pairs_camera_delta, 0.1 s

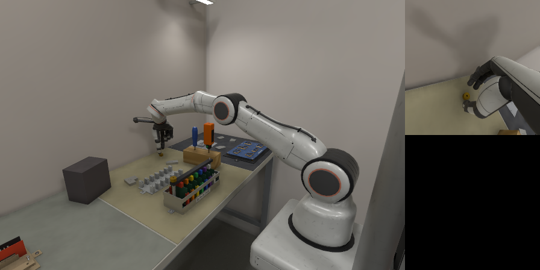R -243 76 1228, 0 94 34, -9 -34 94, 44, tips 21 34 176, 34 99 178, 9 100 178, -14 57 94, -30 56 84. Base. Camera 494, -1 -95 -30

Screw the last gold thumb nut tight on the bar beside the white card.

position x=+2 y=+15 z=+6 rotation rx=-0.1 ry=+0.0 rz=+0.0 grip=-4 thumb thumb_x=+0 thumb_y=+1 thumb_z=+0 index index_x=+0 index_y=-3 index_z=+0 middle middle_x=+0 middle_y=-1 middle_z=+0 ring ring_x=+0 ring_y=+0 ring_z=+0 little little_x=+0 little_y=+0 little_z=+0
